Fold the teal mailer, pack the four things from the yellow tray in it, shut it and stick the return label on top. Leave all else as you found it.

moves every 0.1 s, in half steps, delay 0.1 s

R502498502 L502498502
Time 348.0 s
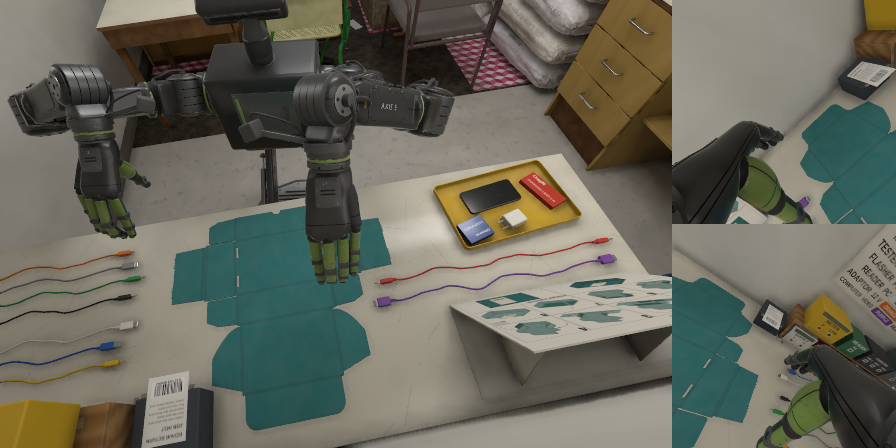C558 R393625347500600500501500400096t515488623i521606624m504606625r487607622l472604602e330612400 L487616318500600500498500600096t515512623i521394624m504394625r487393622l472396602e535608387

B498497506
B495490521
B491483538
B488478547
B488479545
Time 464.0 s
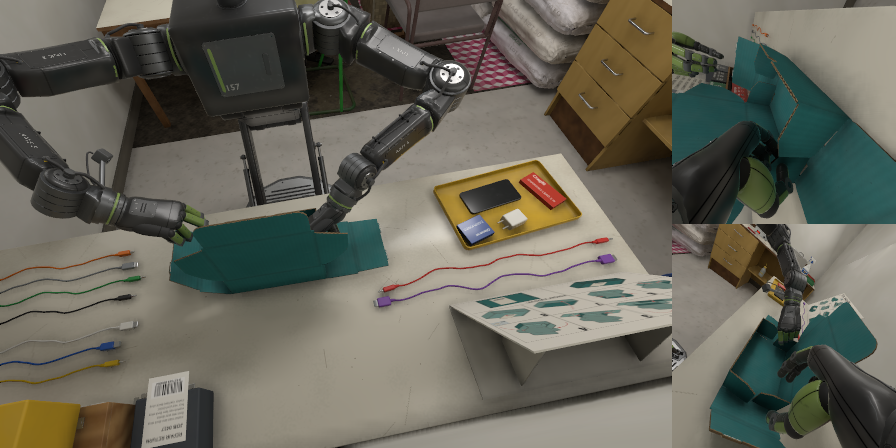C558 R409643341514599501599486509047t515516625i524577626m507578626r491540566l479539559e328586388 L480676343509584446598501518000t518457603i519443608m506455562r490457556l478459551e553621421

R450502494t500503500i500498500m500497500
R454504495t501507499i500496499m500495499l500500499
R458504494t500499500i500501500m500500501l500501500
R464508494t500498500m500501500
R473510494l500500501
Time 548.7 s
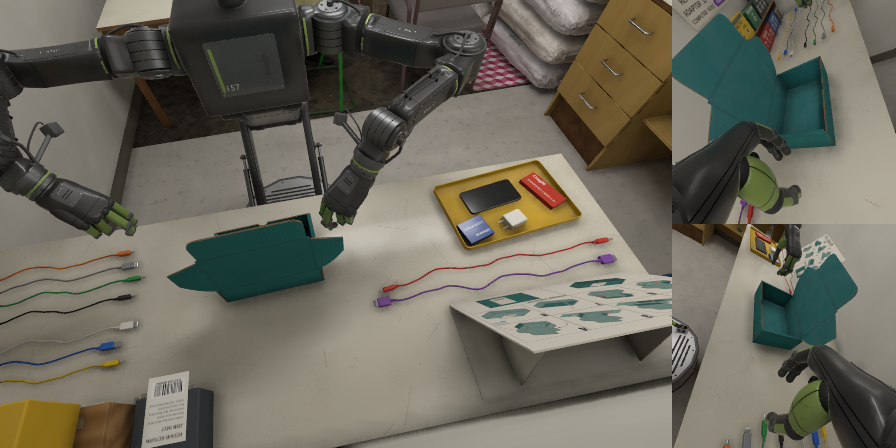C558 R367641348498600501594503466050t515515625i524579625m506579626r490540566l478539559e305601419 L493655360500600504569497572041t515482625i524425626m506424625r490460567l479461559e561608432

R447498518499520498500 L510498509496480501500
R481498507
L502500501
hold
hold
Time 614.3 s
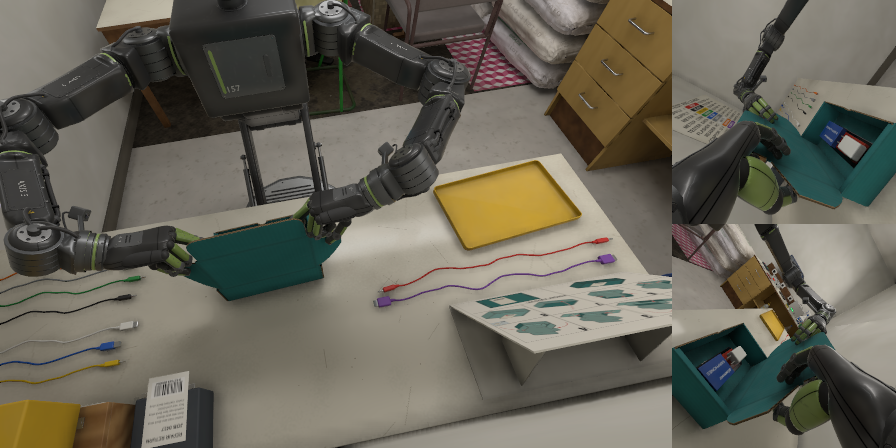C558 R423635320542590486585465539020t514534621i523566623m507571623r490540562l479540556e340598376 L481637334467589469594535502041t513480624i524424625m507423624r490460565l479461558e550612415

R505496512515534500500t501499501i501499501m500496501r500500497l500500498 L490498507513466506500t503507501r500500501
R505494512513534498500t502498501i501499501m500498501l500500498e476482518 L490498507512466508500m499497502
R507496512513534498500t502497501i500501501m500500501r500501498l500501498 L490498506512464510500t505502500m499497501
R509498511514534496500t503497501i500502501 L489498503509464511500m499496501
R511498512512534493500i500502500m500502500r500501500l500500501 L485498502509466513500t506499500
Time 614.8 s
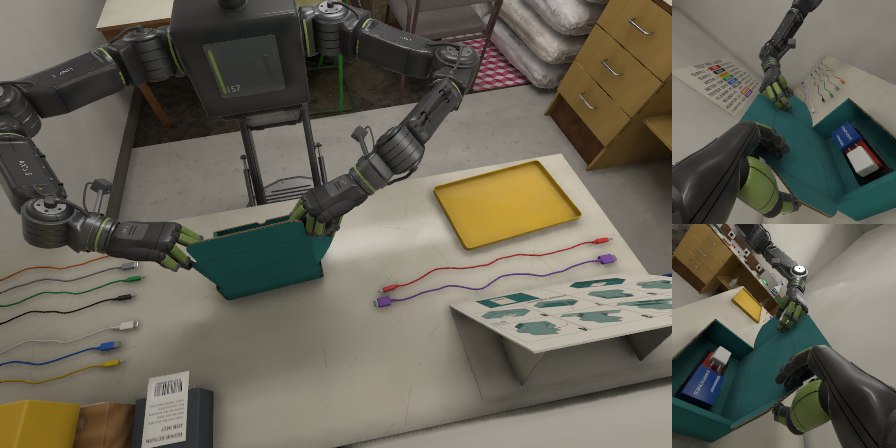C558 R424635322539591485592461504024t511528623i523567625m507567624r490541558l478540553e333594382 L479636336471591470585539536052t513489625i523421626m507423626r490460566l479461559e554607420

R517498513515532492500t504498501i500502500m500503501r500501502 L481498501508468515500t506498500m498495500
R524496517518530488500t504498500r500500503l501499503 L473496501510470517500t503496500i500502500m499501500
R539498517515524490500t504499500m500503501r500500503 L458496494510474517500t502492500i500504500m500504499r500499498l500500498
R561500513507518491500i500501500r500500503l501500503 L437498482503480511500t502489499i500505499m500506499r500500497e471456463
R538498507502508494500t505497500i500506500m500506500r500500503l500500502 L462496489t502497500i500498500m500497500r499499501l500500501e480464476
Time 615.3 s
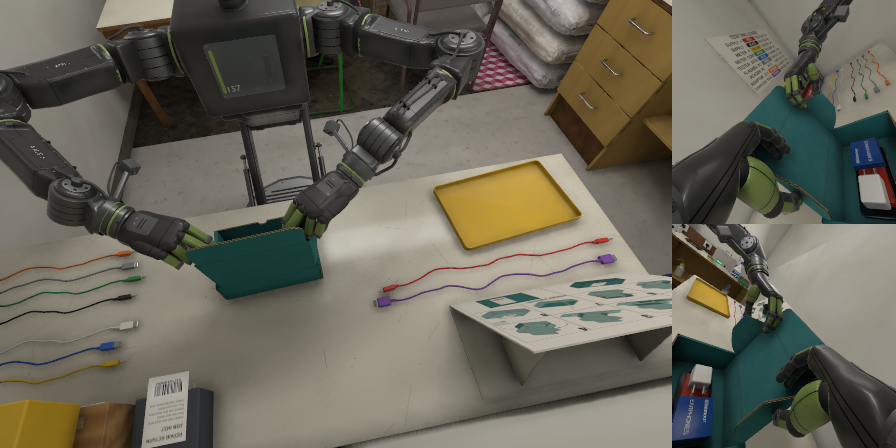C558 R431634325543589486585455474033t511521624i523569625m507569625r490541561l479540556e333589382 L471636335467589469565546560047t513487624i523424626m506425625r491460565l479461558e553600419

R470494502501498498500t504492500i500510500m500509500r500500503 L527490514499502502500e518504526
R440490498500496500500t503491500l500500502 L557488525t501502500r500500502
R465490500t502492500r500500502 L534492518r500500501
L509496507500502500500t501500500
R500500500t501498500r500499501l500499501
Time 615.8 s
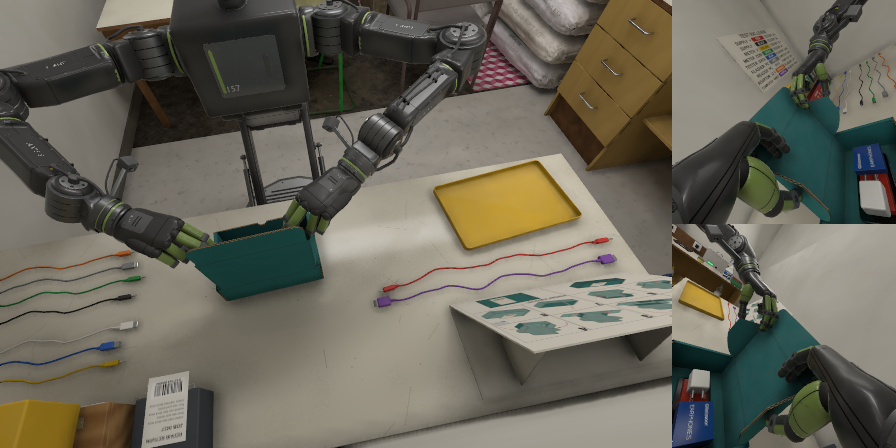C558 R426633325545588486584453474052t516512624i523579625m507579625r490541565l479540559e329592386 L476634337466588468564547560049t515486624i523421626m506421625r490460566l479461560e556601424

Rt500500501
Rt500501500
Rt500502500
R476486497502500501500t499503500 L523486508502500501500
R441470489506502500500t499503500 L560472517506498502500
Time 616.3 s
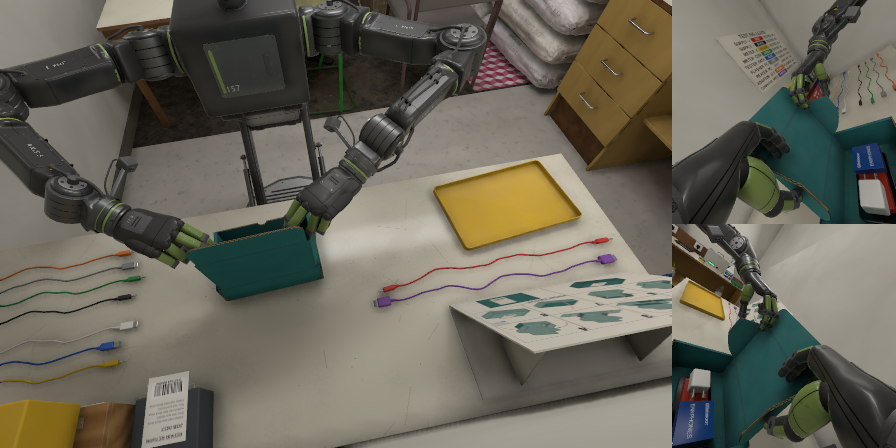C558 R426633325545589487585454474053t516511624i523579625m507579625r490540566l479539559e328592386 L476634337465588468565547560049t515486624i523421626m506421625r490460566l479461560e557602425

R430466484513506499500 L573468521513492506500
R442474484523512500500 L562474516520488512500t499500500
R462486479529518500500t500501500 L546486500525482513500
R479498473530522498500 L534498489525478513500
R487504471526524497500 L526502482523476515500e498482499
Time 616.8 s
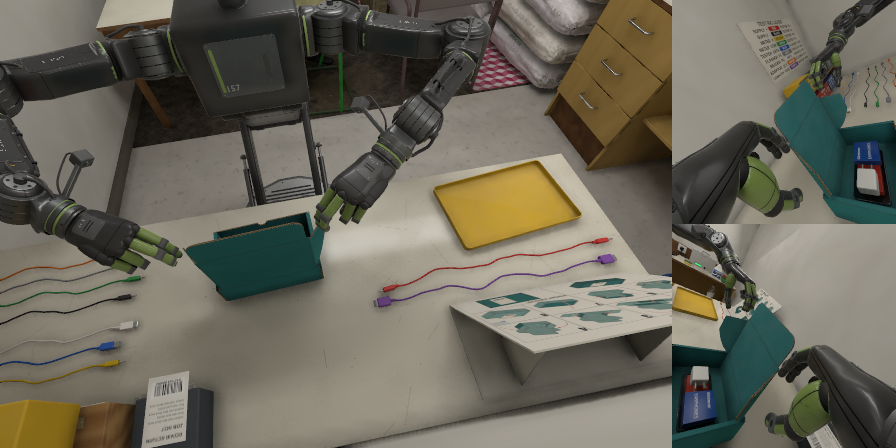C558 R411627320545589498580459456050t515514624i523579625m507579625r490540566l479539559e326589389 L492629339461589479553541575049t515486624i523421626m506421625r490460566l479461560e560602432

R491504474524526496500 L520504481521474514500e497482497
R492504477524528496500 L516502482519474514500
R493506479522528496500 L513504483517472515500
R495506482523526494500 L511506484516472517500
R495508488524524490500 L509508490517474519500
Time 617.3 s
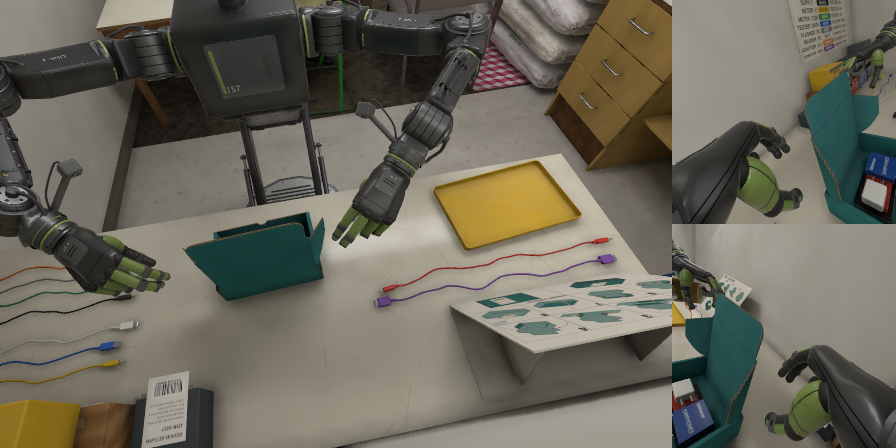C558 R409629313550587507564469429050t515514624i523579625m507579625r490540566l479539559e328586388 L496631334452586485526531591049t515486624i523421626m506421625r490460566l479461560e559599431

R495510495524524488500 L508510494517476521500
R494510498524524488500 L506510500517478521500
R493510502524522488500 L503510503514478523500
R495510503525522486500 L503512503514478523500
R496512501525522486500 L503512503516480525500
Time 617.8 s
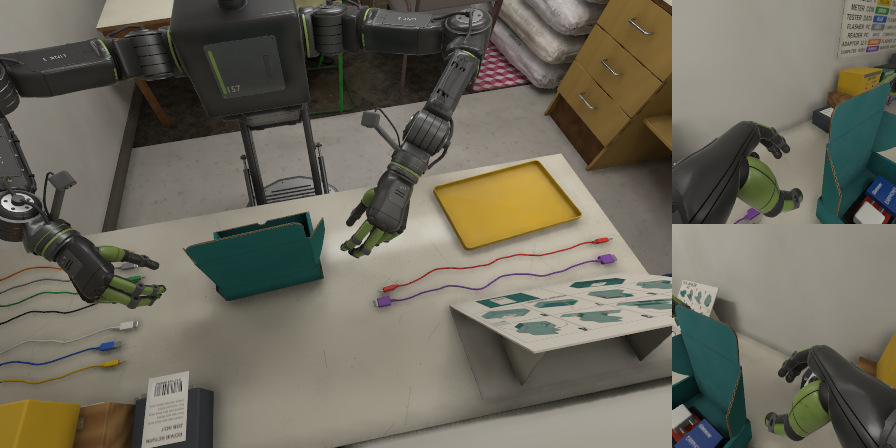C558 R408632312562577515543482412050t515514624i523579625m507579625r490540566l479539559e328586388 L498634333438577486500518598049t515486624i523421626m506421625r490460566l479461560e560598432

R496516501523522486500 L505514504516480525500
R497516503523520484500 L505516505514480525500
R495518505524520482500 L503516505513480527500e502496507
R495512503518514487500 L501512504511486520500e500496500
L499504504504494507500
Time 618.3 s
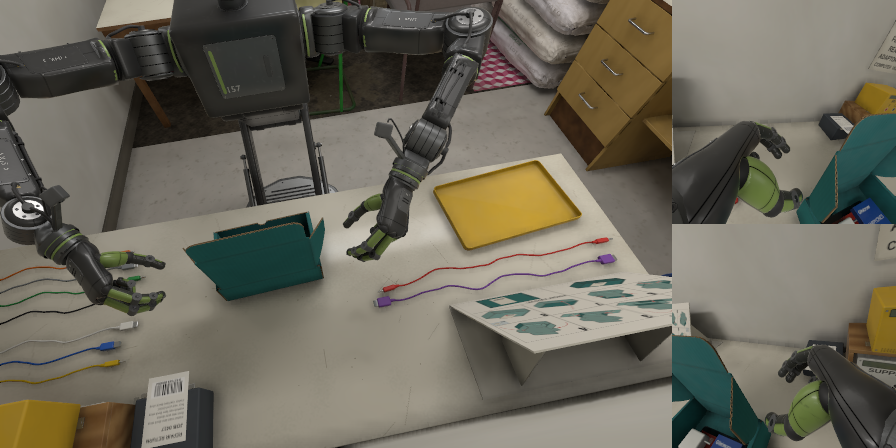C558 R408636312576563517523499403050t515514624i523579625m507579625r490540566l479539559e326587389 L498638333424563483479501598049t515486624i523421626m506421625r490460566l479461560e561599434

hold
hold
hold
hold
L499496502
R503496505 L499494504
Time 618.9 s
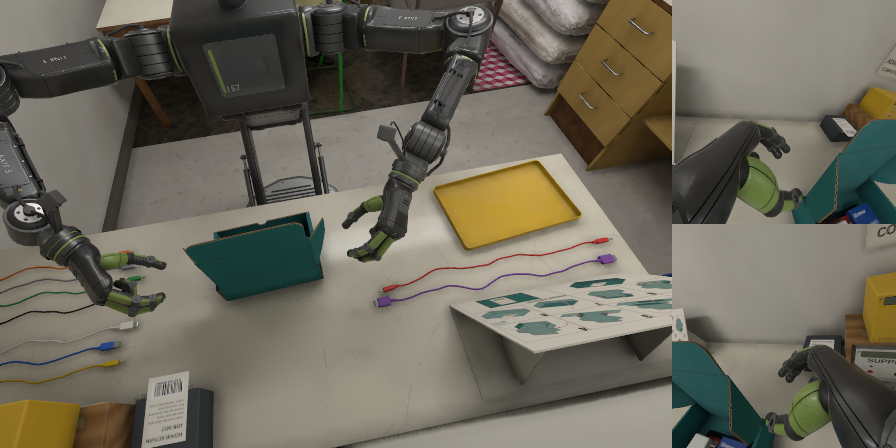C558 R408637312577562518523500403050t515514624i523579625m507579625r490540566l479539559e327587389 L498638333423562482478500597049t515486624i523421626m506421625r490460566l479461560e561599434

hold
R501496504
hold
hold
R529508515 L465510500500498500500
R557518527 L432520499
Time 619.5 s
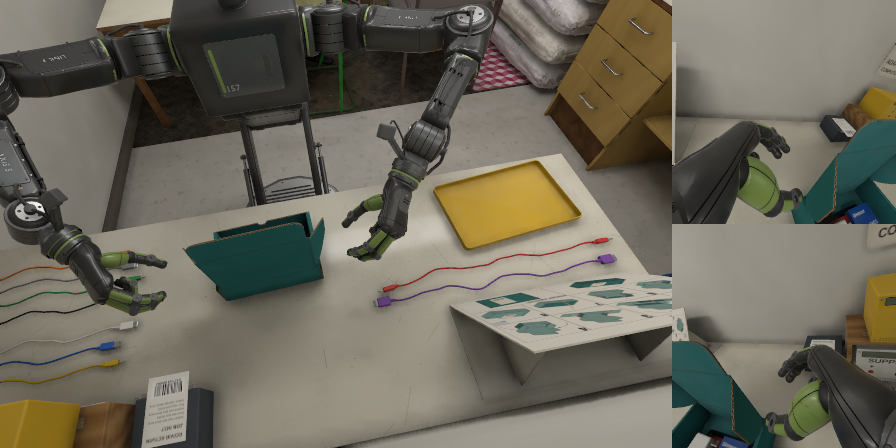C558 R409636312577562518523500403050t515514624i523579625m507579625r490540566l479539559e327586388 L497638333423562482477500597049t515486624i523421626m506421625r490460566l479461560e560597433

R563518534500498500500t500505500i500498500m500498500 L424518505t500495500i500503500m500502500r500500499l500500499e478478460
R556510539t500503500i500497500m500497500 L430512511t500496500i500504500m500503500r500500499e487508471
R555502534t500506499e524478488 L436504507t501493499e487524471
R555498526t501514498i500493500m499493499r500500498l501501498e533478485 L440498498499498502500t502486498i500507499m500508499r500500497l501500498e488522463
R544498514t502521495i499489498m499490497r500500497e532482484 L455498491t503479496i499511498m500511497l501499497
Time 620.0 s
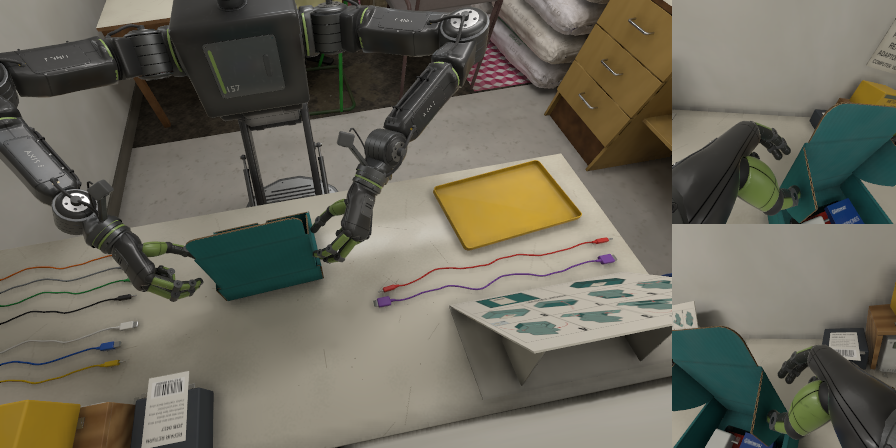C558 R425640321576562519524500403042t514519624i523576625m507576625r490540566l479539559e334582385 L478642334423562482477500597040t514480624i523425626m506424625r490460565l478461559e556598424

R529500506t503523495i499487498m499488497l501500497 L469498491t503478494i499513497m500513496r500500497
R520498502t502518495i499489498m500489497r500500497l500500497 L481496493t502485496i499510498m500509498r500500497l501500498
R514496502t502514496i500490498m500490498r500500497 L485496494t502488496i500509498m500508498l500500498
R512496503t501512496i500491498m500491498r500500497l500500498 L488496497r500500497l500500498
R510498503i500492498m500492499r500500497l500501498 L492496498t502490497i500508499m500507499l500500498
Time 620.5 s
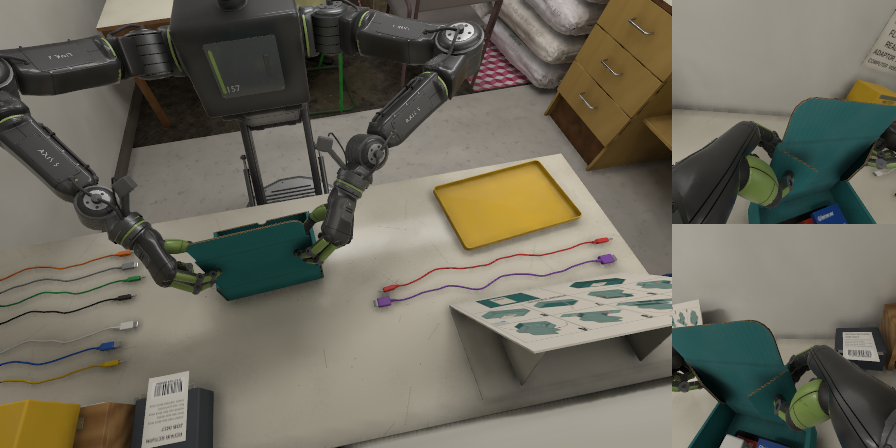C558 R432640321576562519524500403008t515539620i523562623m506562622r491540561l479539555e338580383 L472642332423561481476500597008t515461620i523438623m506438622r490460561l479460555e553599420

R508498502t501510497i499493499m500494499l500501498 L494496498t501490498i499507499r500499497l500499498
R505498504t501509497i499494499m500494499r500501498l500501498 L494498498t501491498i499507499m500506500l500499498
R507496504t502511497i499493499m500494499l500501498 Lt502489497i499507498m500506499r500499498l500499498
R509496505t503512496i500492498m500493498r499501498 L492496500t503488496i499508498m500508498r500499498
Rt503513496m500493498r499501499 Lt503487495i499509497l500499499
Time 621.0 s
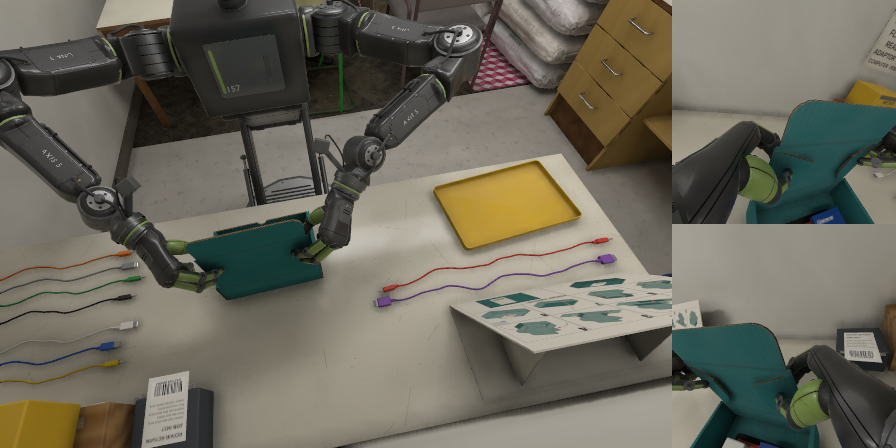C558 R433640321577562518523500403002t514542621i522558624m506558623r491541558l478541552e339580382 L471642331423561481476500597002t514458621i522441623m506441623r490459557l478459552e553599419

R510498507t503514495i499491497m500492497r499501499l500501499 L490496499t503486495r499499499
R510498507m500492497r500502499 Lm499508497r499498499
R512498508t504515494m499491497 L487498501
R512498508
hold
hold
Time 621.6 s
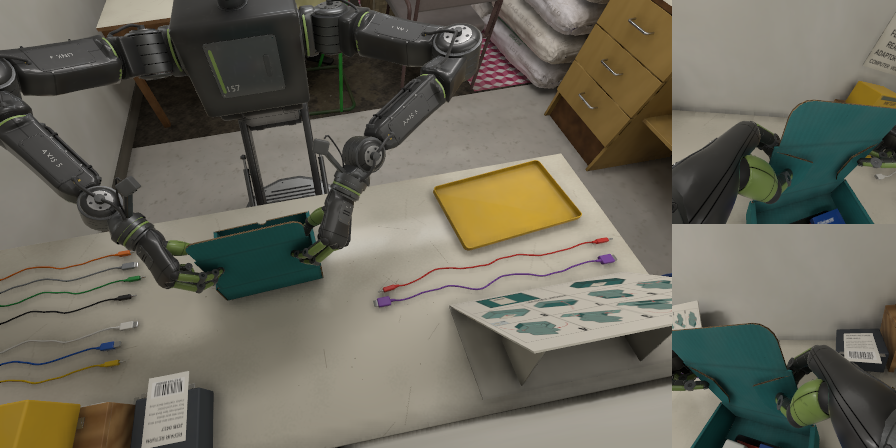C558 R433640320577562518523500403001t513541621i522558624m505557623r490543556l478542551e339580382 L471642330424562481475500597001t514459621i522442624m506442623r490457556l478458551e553599419

Rt502508497i500495499m500495498 Lt502492497i500505499m500504499
Rt500501500i500499500m500499500 Lt500499500i500501500m500501500
Rt500498500i500502500m500502500 Lt500502500i500498500m500498500
Rt501496500i500504500m500504500 Lt501504500i500496500m500496500
Rt501491501i500509500m500509500r500499502l500499501 Lt501509501i500491500m500492500r500501502l500500501
Rt502487502i500511501m501510501r500500504l501498503 Lt502513502i501489501m500490501r500502504l501502503
R499498502t503486502i501511501m501509501r500499503l501498506 Lt502514502i501491501r501503505l501503504
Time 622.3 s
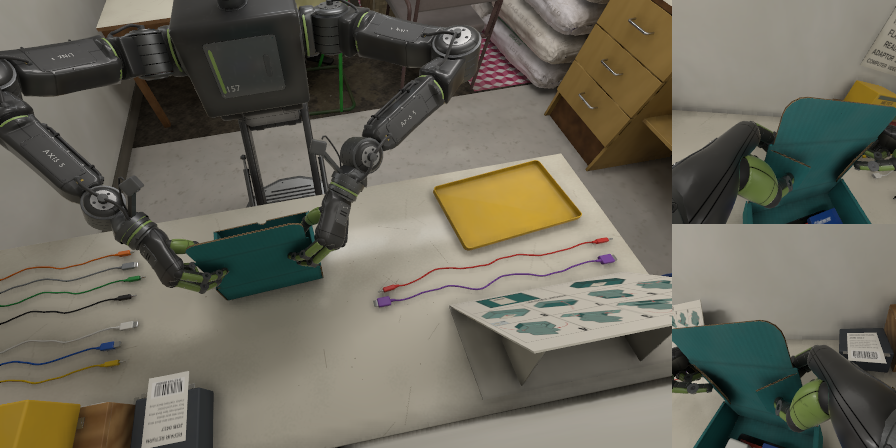C558 R434640321577562519524500403021t513531623i523567625m506566624r490542558l478541552e339580381 L470642330423561481476500597020t513469623i523433624m506434624r490458557l478459552e552600418

Rt503488502i501505501m501503501r500498506l500499503 Lt503512502i501497501m500497501r500501506l500501504
Rt503491501i501499500r500499505l500500502 L501498502t502509501i500501500l500500503
R498498501r500499505l500500502 Lt502505501i500502500r500500504l500500503
R496498501t501498500r500500502 L503498503
R496498501t501501500r500500502 L503498503t501499500r500500502
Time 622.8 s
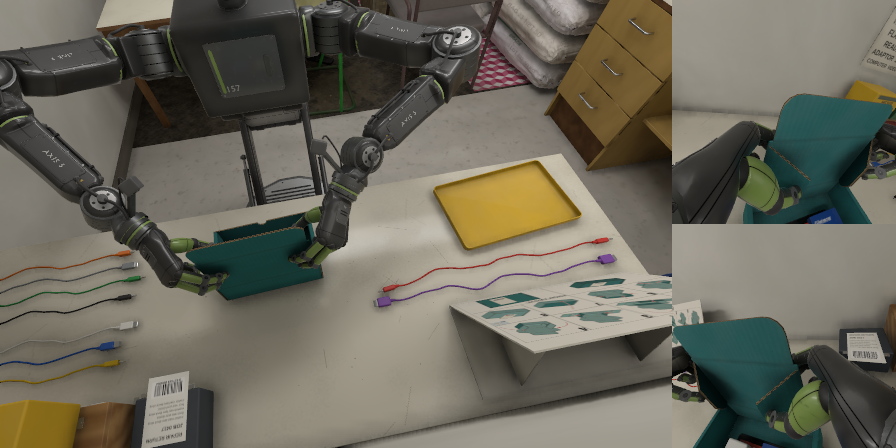C558 R434640321577562519524500403037t516518624i524570625m506569625r490540565l478540557e339581382 L470642330423561481476500597037t516483625i523431625m506431625r490460564l478461558e552599418

R496498501t500496500i500505500m500506500r500500501l500500502 L503498503t500504499i500494500m500494500l501500502
R496498501 L505498504r500500501
R493498502t500497500 L507498504t500503499
R488498505i500502500l501499501 L510498509t500500501
R480498505t499500500i500502500m500502500 L517498513t500499500i500499500m500498500
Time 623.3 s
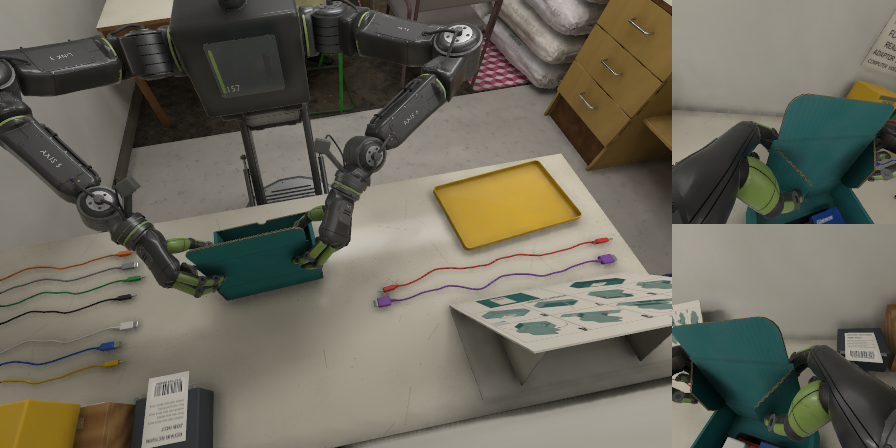C558 R432640321577562519524500403046t516514624i524575625m507575625r490540566l478540559e338581382 L472642331423561481476500597047t516487624i523425625m506425625r490460566l479461560e553599420

R468498503t499501500m500501500e486494513 L528498518t500498500
R452498495t499501500i500503500m500502500e481496515 L545498519t500499500i500498500m500498500
R435496481t500502500i500502500e472508517 L567498515t499499500
R427498473t500496500i500506500m500506500e475512514 L576496509t499495500i500504500m500504500
R442500471499494502500t500496500m500506500 L560492507501500498500i500504500e514486533
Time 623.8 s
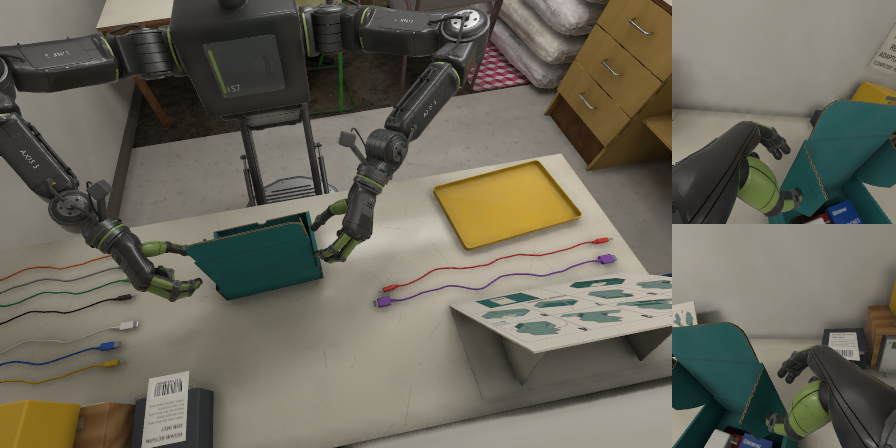C558 R417640318577561519524500403049t515514625i524578625m507578625r490540566l479539560e332581387 L486642335423561481476500597046t515485624i524424625m506424625r490460566l479461560e558595429

R464504473499488502500 L537486508t500495500i500504500m500504500e510498524
R483510481499478504500i500502500 L518478509502500494500t500496500i500504500m500504500e506494516
R493514488498468506500 L507470512502500492500t500496500e503490511
R498514491498466508500e532528468 L500464515502502492500t500501500i500499500m501500500e502484509
R498514491496466507500e530538469 L500464515502500492500t500493499i500503500m500503500r500500499l500500499
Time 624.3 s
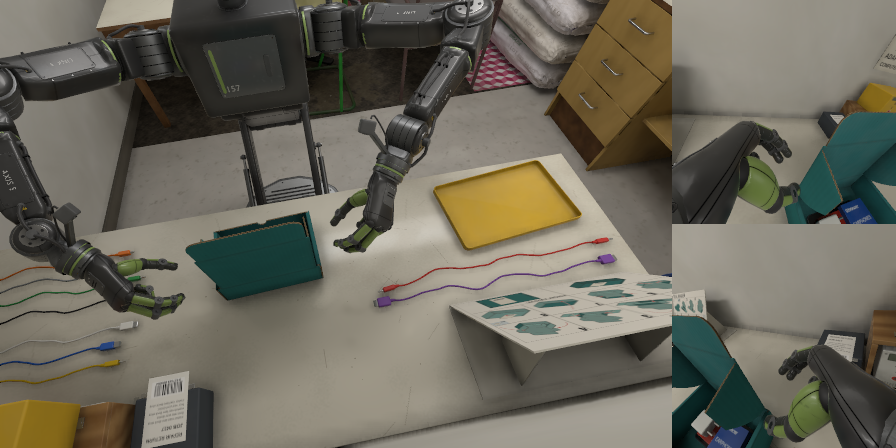C558 R412643313567565534545500411057t515511624i524583625m507583625r490540566l479539560e337587381 L492636337426565482477500597034t515478624i524430625m506429625r490460566l479461560e560592434

R498516493496466505500e534542468 L500462515502500492500t500499500i500500501m500500501r500501500l500501500
R499518496496466505500e540540468 L498458514501500490500t501491498i500505499m500504499r500500499l500500499
R501520496495466505500e547540467 L498452516501500488500t500501501i500499500m500499500r500500501l500500501
R503520497495470503500e548540470 L496446513504500485500i500501500m500501500
R502522501497478503500e538536477 L493440509505500481500t500497500i500503500m500503500r500500499l501500500
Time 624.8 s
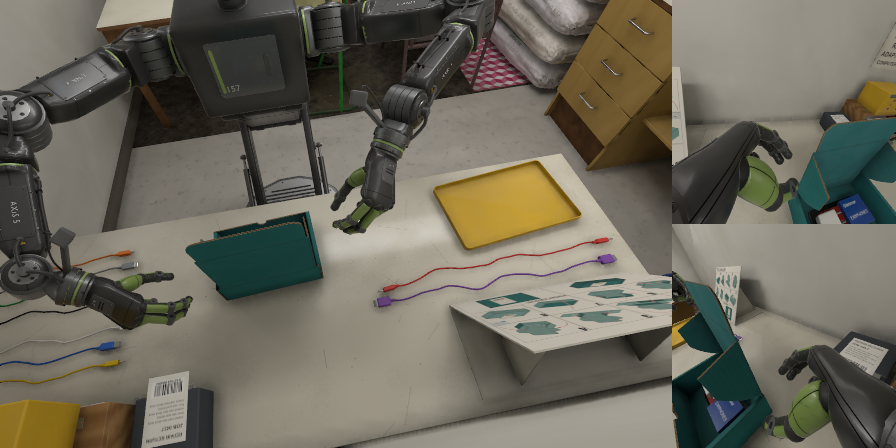C558 R411649312551570550571500429057t515511624i524583625m507583625r490540566l479539560e347597372 L492624340434573483476500597029t515475624i524431625m506431625r490460566l479461560e559586437

R499522502499486502500e529526487 L485436502503500476500t500499500i500501500m500501500r499500500
R499518502 L466436495500500471500t501489498i500504499m500504499r500500499l500500498
R504516501 L449440490497500468500t500501500i500499500m500499500r500500501l500500501
R504514501 L437444486495498465500l500500501
R505512504 L430454482495498465500t499509501i500495501m500495501
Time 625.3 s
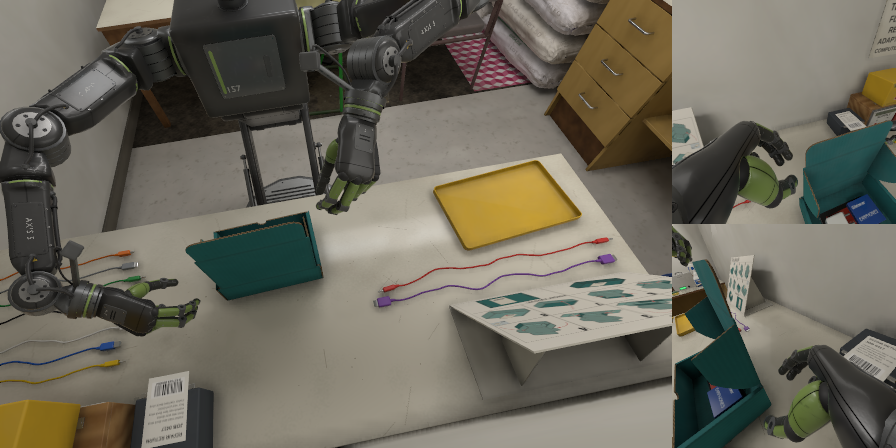C558 R412655312547570553575500434057t515511624i524583625m507583625r490540566l479539560e351602370 L483609338456588482476508597023t516471624i524433625m506433625r490460566l479461560e548570430

R509514505 L422468480494498469500e417432449
R513516504 L417478478494496471500i500497500
R515516504 L413486477493496473500
R517516505 L408492478492496477500
R521514506 L405494477493496481500e392472455
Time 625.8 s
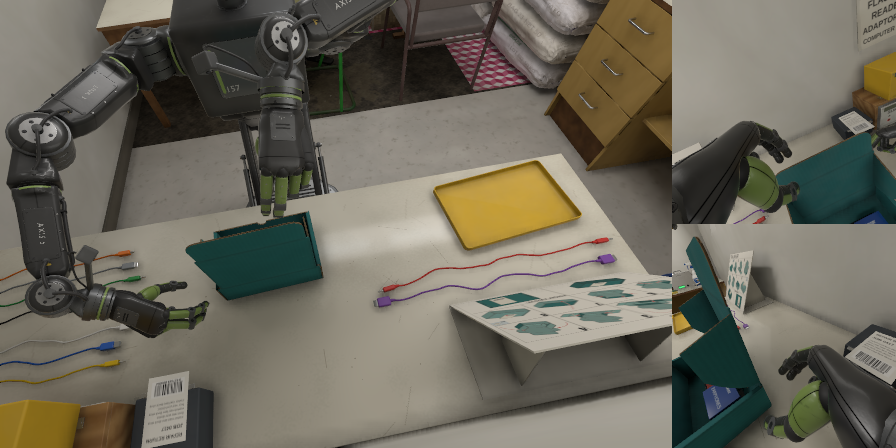C558 R415660312547570553575500434057t515511624i524583625m507583625r490540566l479539560e353604369 L461604331482595476477520595033t515477624i524429625m506429626r490460566l479461560e523555416

R523512507 L403496477494496484500e389480458
R523512507 L403496477495498488500e393492461
R521510506 L416498480496498493500
R513504506 L455498491497500497500
L490496499498500499500
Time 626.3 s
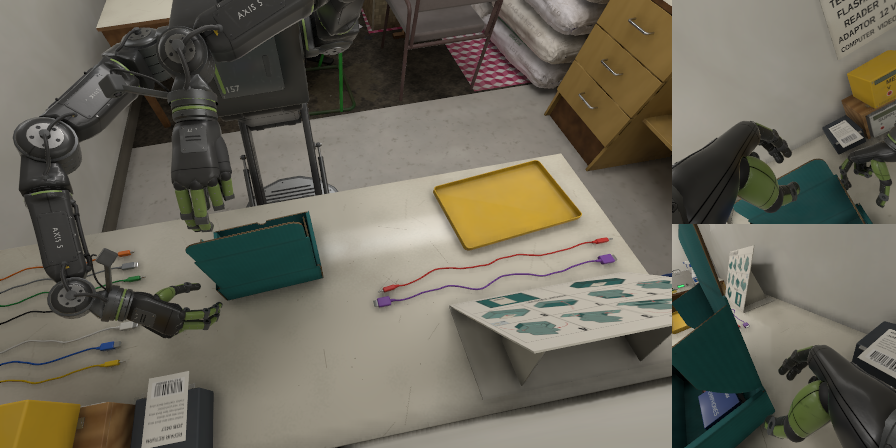C558 R420663313547570554575500434057t515511624i524583625m507583625r490540566l479539560e355606369 L438603325492596472477525594033t515478624i524429625m506429626r490460566l479461560e499553408

R503496503
L505498504
hold
hold
R499498502 L501500502
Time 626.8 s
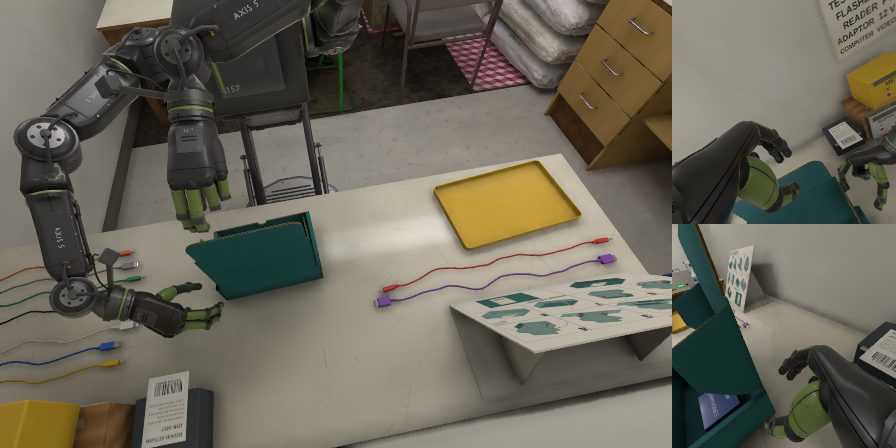C558 R420663313547570553575500434057t515511624i524583625m507583625r490540566l479539560e355606369 L439603325492596472477526594033t515478624i524429625m506429626r490460566l479461560e499553408

hold
R501498502
hold
hold
R516512532 L507520483490500497500t500499500i500501500m500501500
R527524558 L509542467483502495500e497526474
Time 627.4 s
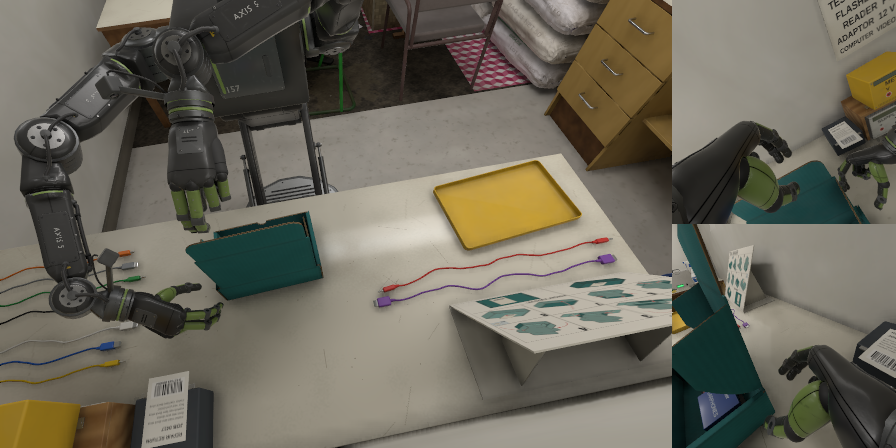C558 R421665315547570553575500434057t515511624i524583625m507583625r490540566l479539560e354606369 L439605324493595469477529593033t515477624i524429625m506429626r490460566l479461560e499553407

R519516551 L505558476487502496500e505538466
R504500530 L502556494
R498496516 L503534503
hold
hold
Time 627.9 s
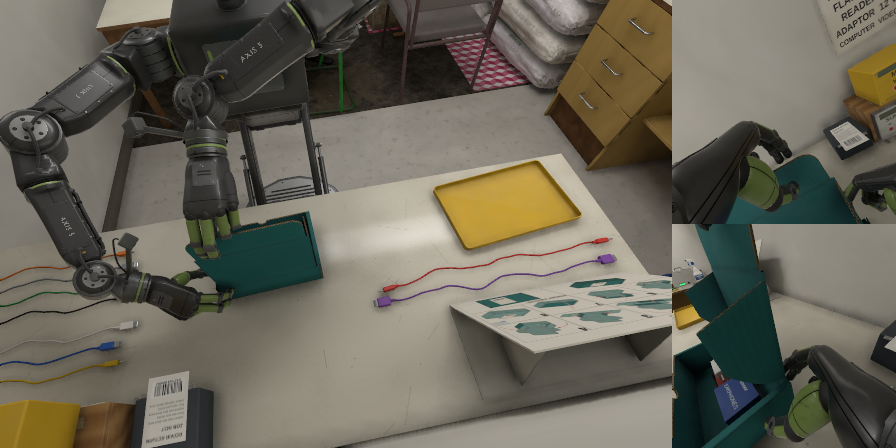C558 R423667322547570553575500434058t515511624i524584625m507583625r490540566l479539560e348603371 L440616320494593464479534591031t515477624i524430625m506430625r490460566l479461560e500559402

Lt500495500i500504500m500505500
R501498502i500498500
L501498502t500495500i500504500m500506500
Lt500495500i500504500m500506500
Lt500496500i500504500m500506500
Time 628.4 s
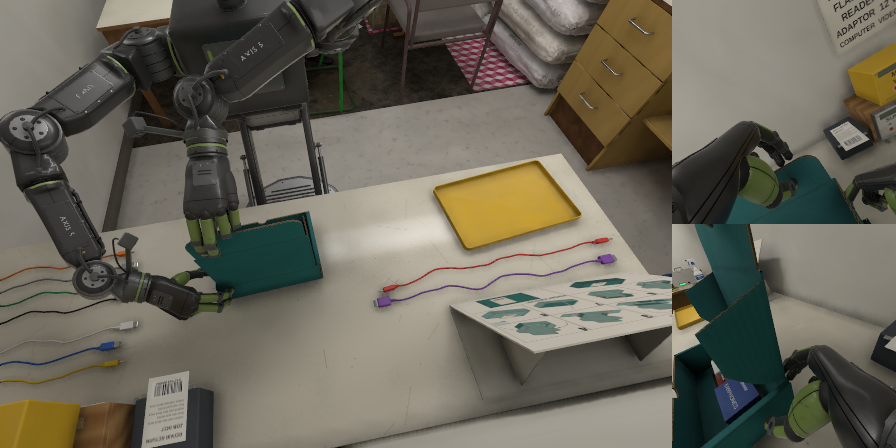C558 R423667322547570553575500434058t515511624i524583625m507583625r490540566l479539560e348603371 L440616320494593464479534591020t515471624i524435625m506437626r490460566l479461560e500559402

Ri500498501 Lt500496500i500504500m500506500
Lt500496500i500505500m500506500
Lt500496500i500505500m500506500
Ri500498500 Lt500495500i500505500m500506500
Lt500495500i500505500m500505500
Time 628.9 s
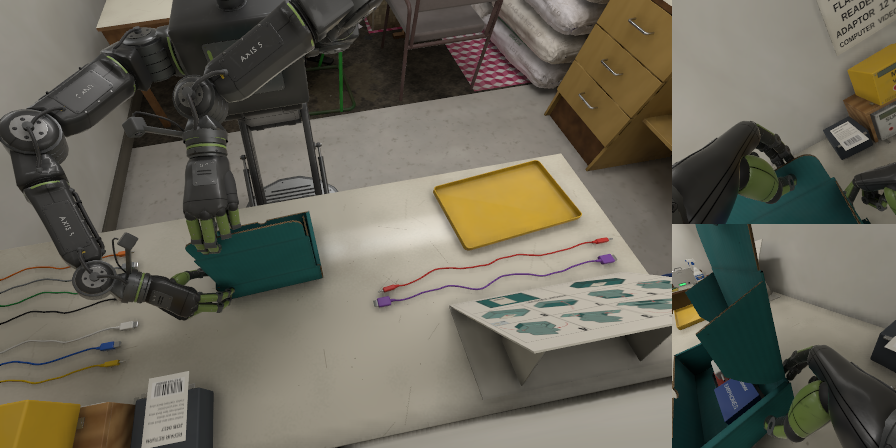C558 R423667322547570553575500434058t515511624i524583626m507583625r490540566l479539560e348603371 L440616320494593464479534592006t515465625i524442625m506446626r490460566l479461560e499559402

Lt500495500i500505500
Lt500500499i500505500
Ri500498499 Lt500493498i499502499m500505498
Lt502480492i498508496m499511494r500500497l500500498
Lt504467485i497512494m498515491l501500497
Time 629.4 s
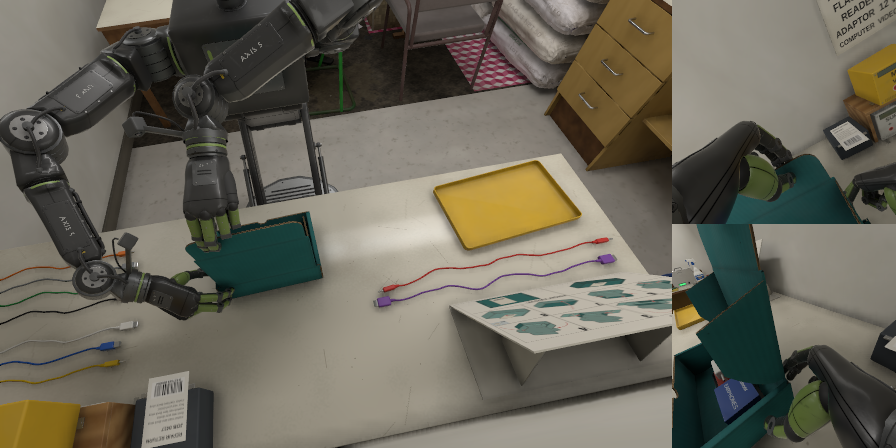C558 R423667322547570553575500434057t515511624i524583625m507583625r490540566l479539560e348603371 L440616320494593464479534592000t515463624i523447625m507449626r490460566l479461560e499559402

Lt505465482i497514493m498517489r500500497
Li497514493r500500497l501499497
Lt504467483m497518489r500500497
Lr500500497l500500498
Lr500500497l500500498
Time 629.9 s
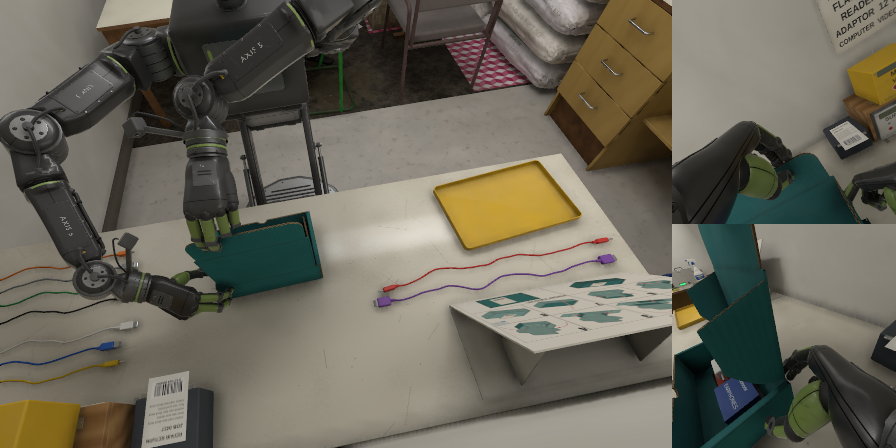C558 R423667322547570553575500434057t515511624i524582625m507583625r490540566l479539560e348603371 L440616320494593464479534592000t515461624i524448625m507449626r490460561l479460555e499559402

hold
Ri500499501 Lr500499497l500499498
hold
L501494502
R503496503 L503492503r500499499l500499498
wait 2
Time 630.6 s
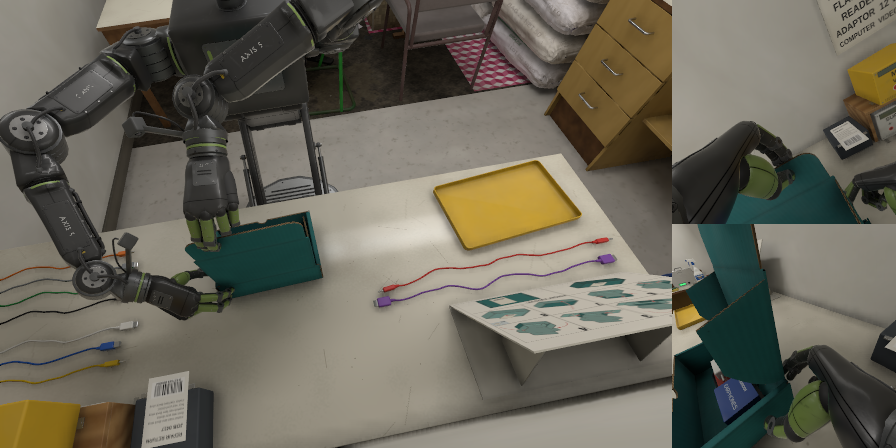C558 R423667322547570553575500434057t515511624i524582626m507583625r490540566l479539560e348603371 L440616320494593464478534592000t515461624i524448625m507449626r490459557l478459551e500559402

L501496504m497518488r499499499
Ri500500499
L499500510494500498500
L497508526487500496500e505510495
R501498502 L497516532476498495500e505514491
L498526529471498494500e496518484
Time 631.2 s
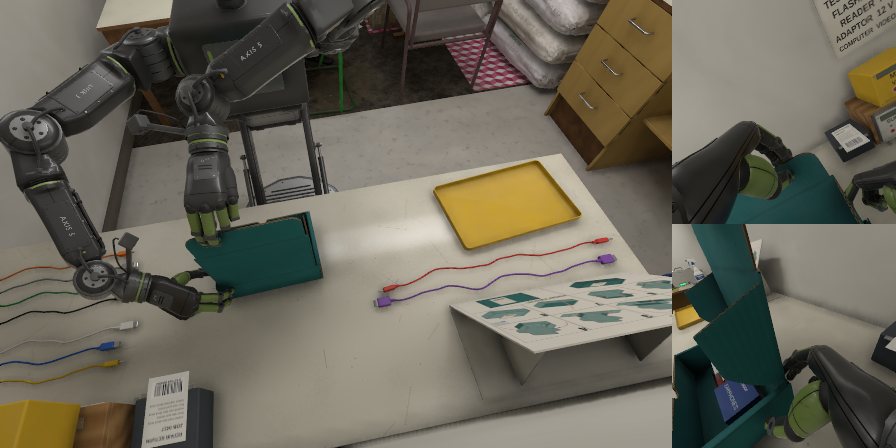C558 R423667322547570553575500434058t515511624i524583625m507583625r490540566l479539560e348603371 L439617324496589454479544587000t516460624i524447625m506448626r490458556l478458551e500560402

L497536526467500491500e490530476
L496546530468500489500t504470485i495516493m498520488r500499499e488542470
L494552536470500489500t504470484i495517493m498520489e483550464
Ri500499501 L494558536471500492500e478558460
L495564532471500492500t503475486i498521491m498523487e472566459
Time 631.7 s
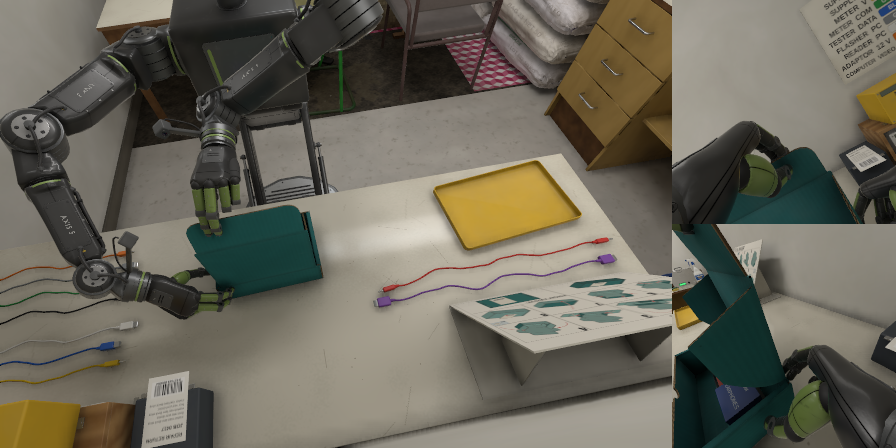C558 R423667323547570553575500434058t515511624i523584625m507583625r490540566l479539560e349604371 L437620332502568427483572567000t517452621i524441627m506443628r490457556l478458551e497568396

L496568530472500490500e468574460
Ri500498500 L495566524474500490500e467580464
L497554512472500490500i489516493e473576470
L498544506469500491500t503469483i491513494m497523488e476574474
Ri501499500 L500544506471500492500e479574479
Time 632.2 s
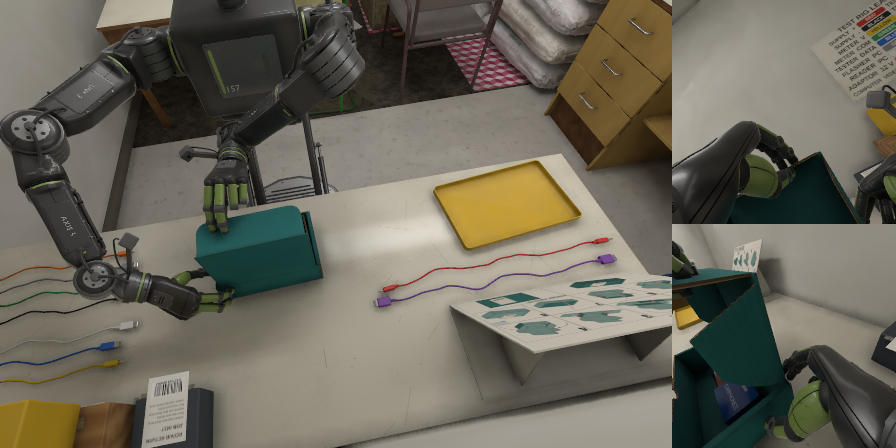C558 R424667322547570553575500434058t515511624i523583626m507583625r490540566l479539560e349604371 L436630336507541409489591540000t516458623i524444626m507442628r490457556l478458551e489586387

L486546504481506495500i496516493m497524487e512604480
Re500500500 L483540501488508497500t504470484i495518492m497525486e568662488
L505532495491500495500e589680509
R501500502500500500500i500498499 L517532490490496493500e555630518
L509532492491498493500e520560512
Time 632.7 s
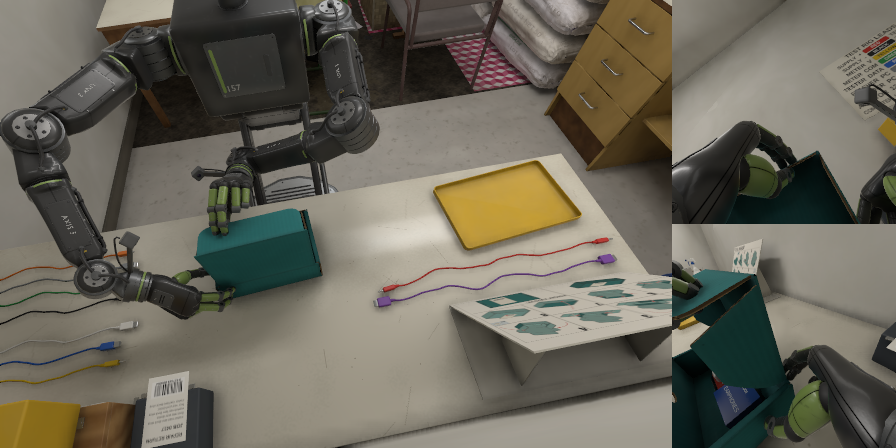C558 R424667323547570553575500433058t515511624i524583626m507583625r490540566l479539560e349603371 L436634336509520402494598520001t516458623i526444626m508440628r490457556l478458551e501620386

L505528495499500496500e507526506
hold
R502498501
hold
Ri500498501 L504520499t503476488i495515494m497522490
L505516504516500502500t501490496i498506498m499509497
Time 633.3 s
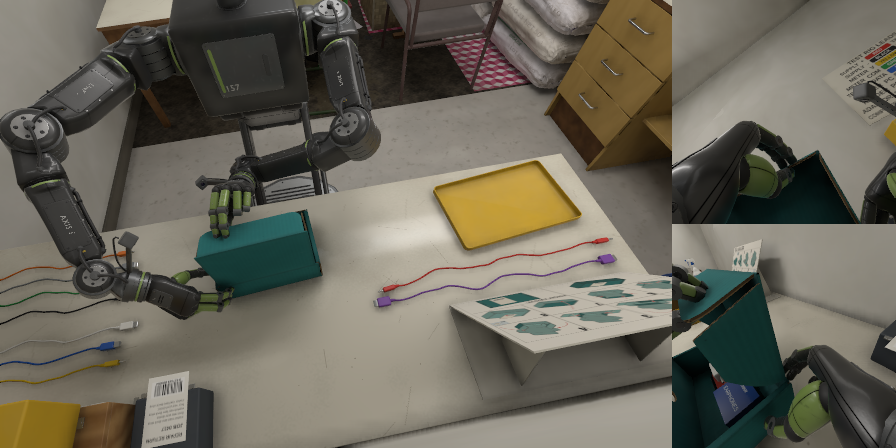C558 R423667323547570553575500433058t515511624i524583625m507583625r490540566l479539560e349603371 L436635336509516402495599515001t516458623i526444626m508440628r490457556l478458551e501622387

L502512507522500502500t499501500i500499500m499499500e511514505
L500510508524500503500t498503500i500497500m498498500e515516506
L502504509520500502500t499500499i499501499m499501499e515514506
L501500511516500502500t500501500i499501499m499501499e511514505
Ri499500500 L501500513514500502500t500508500i499496499m499496498r500501502l500501501e509514505
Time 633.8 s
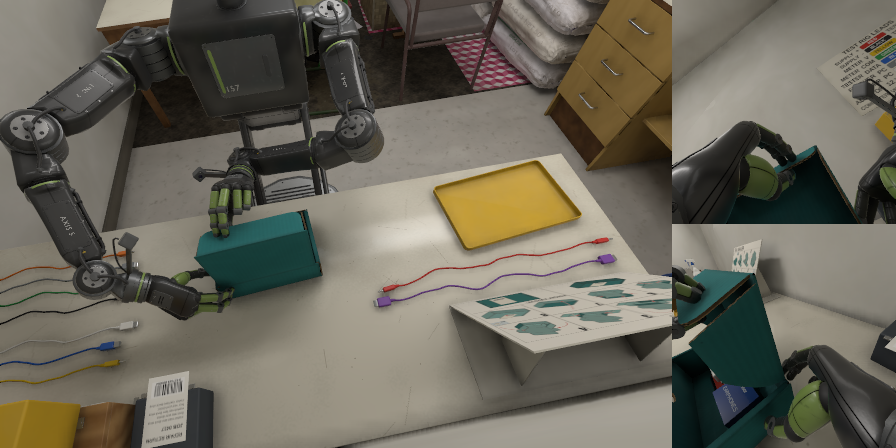C558 R424667322547570553575500433057t515511624i524582626m507583625r490540566l479539560e349603371 L436635337508529405493596528008t516461623i527439626m509435629r490457556l478458551e504625388

L501504513512500501500t500521501i500486499m499487497r500502504l500501504e507518506
L501504511t499518501i497485498m498489496l500501503e502522507
L501504511506500502500t499511501i497489498m498493496r500501506l501501505e502522507
L499504512506500500500i496495498m497499496e502522507
Ri501500500 L499502512506500500500i497499499m498502498r500500504l500500503e500520506
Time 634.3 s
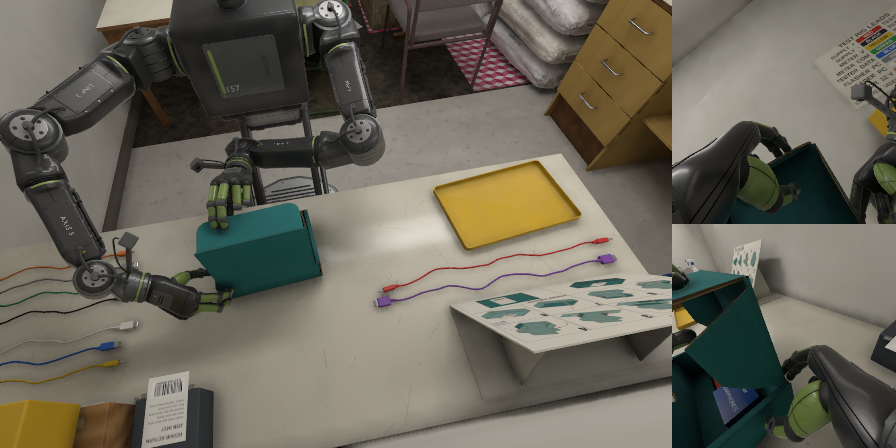C558 R423667322547570553575500433057t515511624i523582626m507583625r490540566l479539560e348603371 L435636340507536407491593535042t515479625i524422624m507421624r490459561l478460555e505630390

L500498515508500502500t500506500i497495500m498497499r500500502l500500502e500518506
L499484516515500504500r500500502l500500502e500518506
Ri500501500 L499468516521500506500i501498501m500498500r500500502e496516505
L499456512527500508500i502503501m500501501e492504500
L500450508531500507500i502504501m500502501e485488494
